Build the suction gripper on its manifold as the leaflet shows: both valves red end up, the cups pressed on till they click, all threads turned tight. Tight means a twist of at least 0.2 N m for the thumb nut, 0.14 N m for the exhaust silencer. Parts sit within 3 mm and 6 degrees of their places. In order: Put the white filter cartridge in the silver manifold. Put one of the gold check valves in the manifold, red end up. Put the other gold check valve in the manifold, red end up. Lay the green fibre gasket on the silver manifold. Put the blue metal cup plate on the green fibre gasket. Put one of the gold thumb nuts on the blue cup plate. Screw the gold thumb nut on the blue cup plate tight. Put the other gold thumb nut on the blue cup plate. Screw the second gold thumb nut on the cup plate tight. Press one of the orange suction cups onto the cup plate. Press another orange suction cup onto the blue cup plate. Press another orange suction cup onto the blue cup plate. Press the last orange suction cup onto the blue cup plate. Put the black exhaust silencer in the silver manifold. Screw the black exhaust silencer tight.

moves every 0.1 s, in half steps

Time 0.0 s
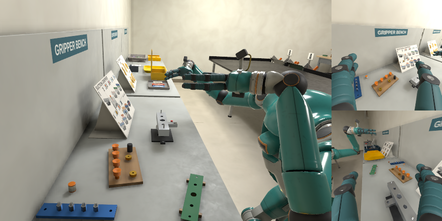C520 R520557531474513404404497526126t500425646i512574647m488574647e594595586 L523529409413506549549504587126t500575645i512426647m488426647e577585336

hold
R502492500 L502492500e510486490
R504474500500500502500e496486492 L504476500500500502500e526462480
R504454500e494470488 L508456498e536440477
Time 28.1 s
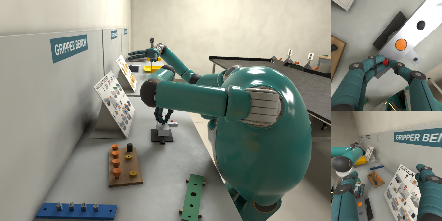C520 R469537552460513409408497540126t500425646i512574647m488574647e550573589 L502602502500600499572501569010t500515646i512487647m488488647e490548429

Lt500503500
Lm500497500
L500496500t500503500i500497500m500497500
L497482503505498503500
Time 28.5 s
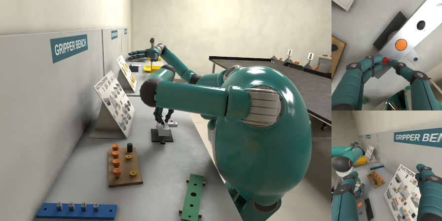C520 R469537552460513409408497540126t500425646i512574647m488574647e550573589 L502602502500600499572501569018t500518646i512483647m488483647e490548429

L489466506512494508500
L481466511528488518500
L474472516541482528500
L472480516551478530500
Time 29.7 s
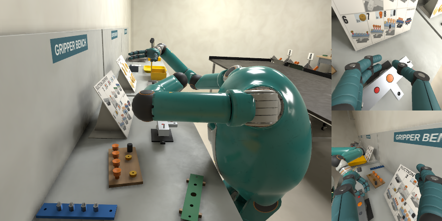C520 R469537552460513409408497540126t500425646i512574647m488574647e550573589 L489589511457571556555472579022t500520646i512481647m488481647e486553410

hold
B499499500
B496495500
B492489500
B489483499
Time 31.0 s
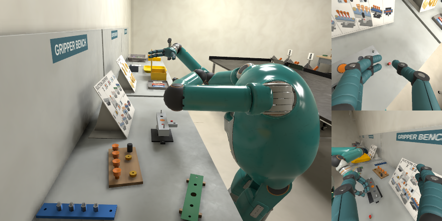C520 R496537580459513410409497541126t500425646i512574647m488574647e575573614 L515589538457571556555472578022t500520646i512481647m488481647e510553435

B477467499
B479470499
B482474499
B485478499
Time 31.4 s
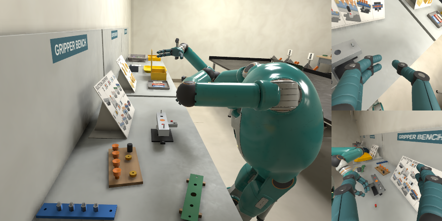C520 R507537591459513410409497541126t500425646i512574647m488574647e587573625 L526589549457571556556472578022t500520646i512481647m488481647e521553447

B488483500
B492488500
B496494500
hold
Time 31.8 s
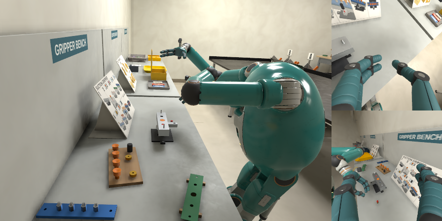C520 R511537595459513410409497541126t500425646i512574647m488574647e592573630 L530589553457571556556472578022t500520646i512481647m488481647e526553452

hold
hold
hold
hold
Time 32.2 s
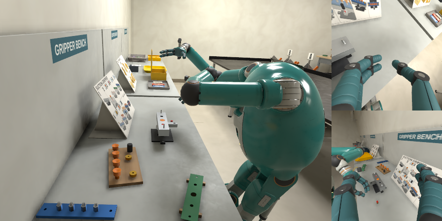C520 R511537594459513410409497541126t500425646i512574647m488574647e592573630 L530589553457571556556472578022t500520646i512481647m488481647e526553452

hold
hold
E503500
E521500
E551500
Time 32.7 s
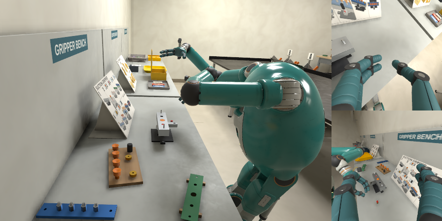C520 R511537594459513410409497541126t500425646i512574647m488574647e592573630 L530589553457571556556472578022t500520646i512481647m488481647e526553452

E583500
E603500
E605500
E586500
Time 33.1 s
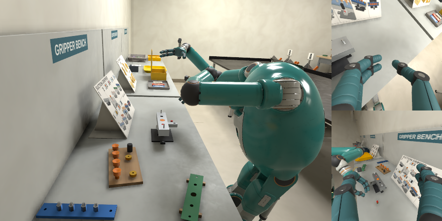C520 R511537594459513410409497541126t500425646i512574647m488574647e592573630 L530589553457571556556472578022t500520646i512481647m488481647e526553452

E554500
hold
hold
hold
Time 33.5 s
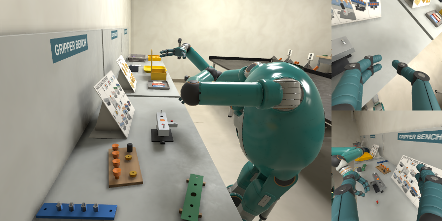C520 R511537594459513410409497541126t500425646i512574647m488574647e592573630 L530589553457571556556472578022t500520646i512481647m488481647e526553452

hold
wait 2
L490514503493496491500
L479530506484492480500
L469540509475488471500
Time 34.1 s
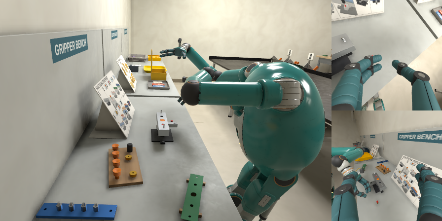C520 R511537594459513410409497541126t500425646i512574647m488574647e592573630 L528592553461577551551472581022t500520646i512481647m488481647e526553454

L465544510466484463500
L465544510461480458500
L469544509461478460500
L471540509462480466500
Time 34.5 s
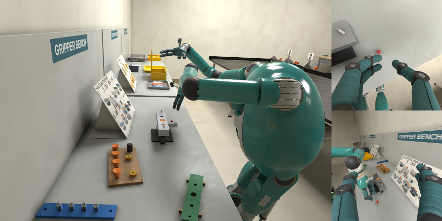C520 R510537594459513410409497541126t500425646i512574647m488574647e592573630 L521602555482596523533483593022t500520646i512481647m488481647e529552467

L471538509467482471500
L473534509474484479500
L476532505480488484500
L484518502489494493500
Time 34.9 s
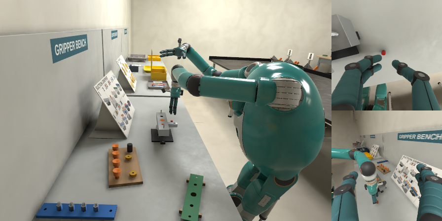C520 R511537594459513410409497541126t500425646i512574647m488574647e592573630 L516610556500600502521498598022t500520646i512481647m488481647e535553483

hold
hold
hold
L498520496
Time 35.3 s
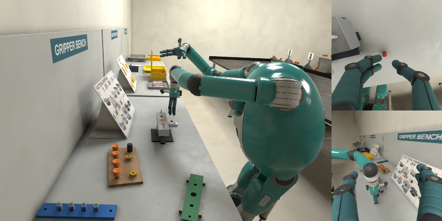C520 R511537594459513410409497541126t500425646i512574647m488574647e592573630 L515611556500600500520500598022t500520646i512481647m488481647e536553485

L497538494
L497548494
L500546498
L500542498
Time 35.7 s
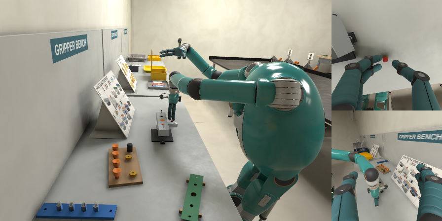C520 R510537594459513410409497541126t500425646i512574647m488574647e592573630 L515620555500600500520500598022t500520646i512481647m488481647e536558484

L500532500
L500518500
hold
hold
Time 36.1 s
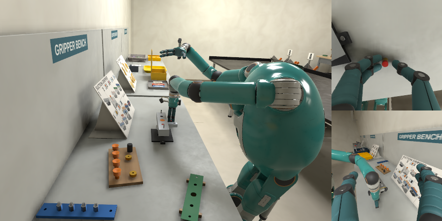C520 R511537594459513410409497541126t500425646i512574647m488574647e592573630 L515625555500600500520500598022t500520646i512481647m488481647e537560484

Lt500495500i500504500m500505500
Lt500494500i500505500m500506500
Lt500494500i500505500m500506500
Lt500494500i500505500m500506500
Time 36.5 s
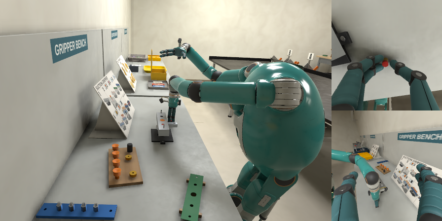C520 R511537594459513410409497541126t500425646i512574647m488574647e592573630 L515625555500600500520500598012t500515646i512486647m488487647e537560484

Lt500494500i500505500m500506500
Lt500494500i500505500m500506500
Lt500499500i500506500m500506500
Lt500497498i500502499m500503498
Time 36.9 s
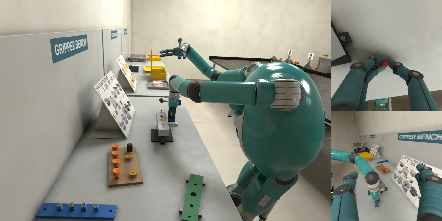C520 R511537594459513410409497541126t500425646i512574647m488574647e592573630 L515624555500600500520500598005t500512647i512489648m488491648e537560484

Lt500496497i500502498
hold
hold
Lt500496499
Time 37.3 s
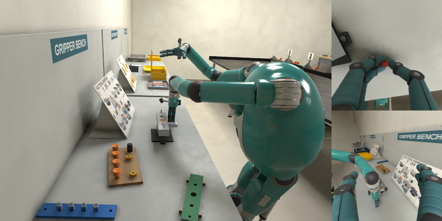C520 R511537594459513410409497541126t500425646i512574647m488574647e592573630 L515625555500600500520500598004t500511645i512488646m488490647e537560484

hold
L500496500
L500478498
L499458494500498502500
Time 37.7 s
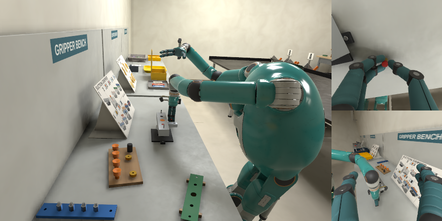C520 R510537594459513410409497541126t500425646i512574647m488574647e592573630 L515621555499600500520500598004t500510645i512488646m488490647e536559484

L502444478507488507500
L504438459515476512500
L502432441519464512500
L501430434519454510500
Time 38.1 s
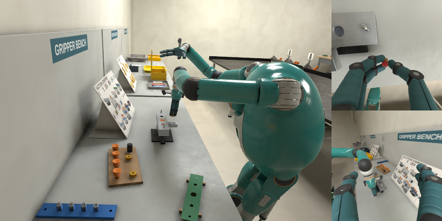C520 R510537594459513410409497541126t500425646i512574647m488574647e592573630 L515607545490599510500490599004t500510645i512488646m488490647e529553468

L492430430512448501500
L481434432501446492500e488478445
L460450444492452485500
L443472460488462481500
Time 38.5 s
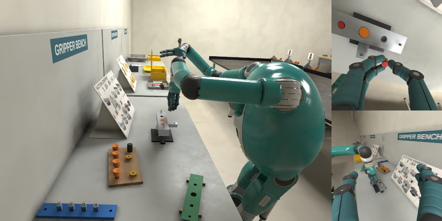C520 R511537594459513410409497541126t500425646i512574647m488574647e592574630 L509595532492600506463491593004t500510645i512488646m488490647e526548455

L441488476488472483500
L451500489489482487500
L470504497493490493500
L488502499
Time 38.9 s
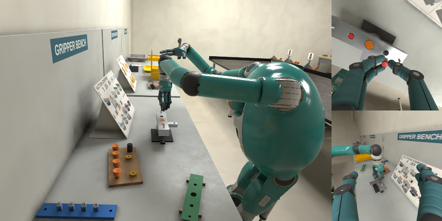C520 R510537595459513410409497541126t500425646i512574647m488574647e592573630 L500595530501600500452501588004t500510645i512488646m488490647e527546461

hold
hold
L494512499496500502500
L487526495494500505500
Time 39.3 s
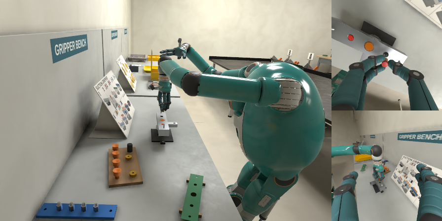C520 R511537594459513410409497541126t500425646i512574647m488574647e592573630 L500597529500600498452501588004t500510645i512488646m488490647e527546461

L492530497
L496526496
L500516498
hold
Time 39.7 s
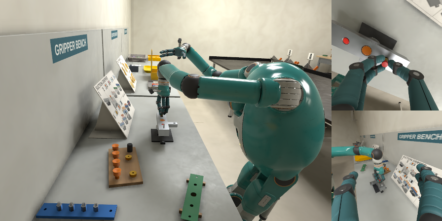C520 R510537594459513410409497541126t500425646i512574647m488574647e592573630 L499601529499600497452502588004t500510645i512488646m488490647e527549461

hold
hold
L500502500
L500504500
L500506500502500498500
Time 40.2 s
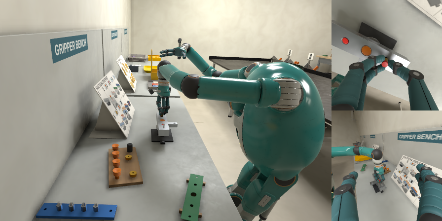C520 R511537594459513410409497541126t500425646i512574647m488574647e592573630 L499602529499600498452502588004t500510645i512488646m488490647e527549461

L500508500
L498508500
L500508500
L500506500
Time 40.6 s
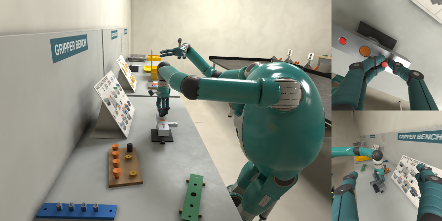C520 R511537594459513410409497541126t500425646i512574647m488574647e592573630 L499603529500600498452501588004t500510645i512488646m488490647e527550461

L500504500
L500500500
hold
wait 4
Lt500498499m500502499
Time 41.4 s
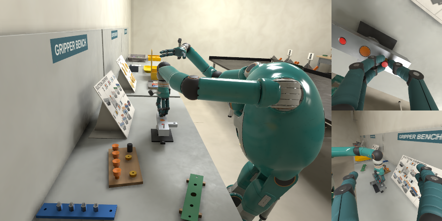C520 R511537594459513410409497541126t500425646i512574647m488574647e592573630 L499603529500600498452501588004t500510645i512488646m488490647e527550461

L500498500t500499500i500501500m500501500
Lt500501500i500499500m500499500
L500496500t500503500i500497500m500497500
L500490500t500504500i500496500m500496500
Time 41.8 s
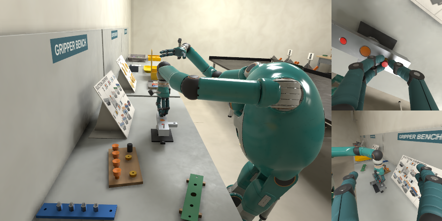C520 R511537594459513410409497541126t500425646i512574647m488574647e592573630 L499603529500600498452501588008t500512646i512487647m488488647e527550461

L500482500t500506500i500494500m500494500
L500470500t500505500i500496500
L498464500i500499500
L498464500
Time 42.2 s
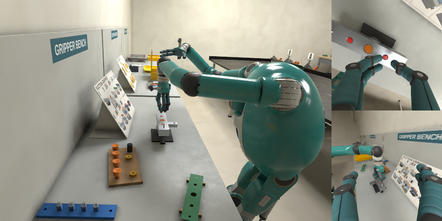C520 R511537594459513410409497541126t500425646i512574647m488574647e592573630 L498596529500600498452501588018t500518646i512483647m488483647e527547461

L500468500
L500480500
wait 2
Lt500501500i500499500
Lt500508503i500492503m500492503
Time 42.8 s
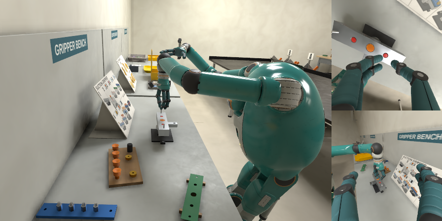C520 R510537594459513410409497541126t500425646i512574647m488574647e592573630 L498593529500600498452501588018t500518646i512483647m488483647e527544461

Lt500524505i500473505m500474505
Lt500545503i500455503m500457503
Lt500546499i500453498m500456498
Lt500536495i500466495m500465495
